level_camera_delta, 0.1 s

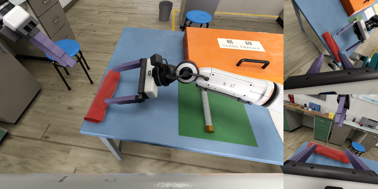R -106 376 309, -91 39 13, 9 -12 99, 127. L -252 303 346, 51 86 -4, 72 -45 -53, 62. Base. Head 0 55. Camera 459, 0 82 57, 100 0 0

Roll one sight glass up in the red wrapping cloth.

R479504507495505509500 L497498499495492506495 B500500500
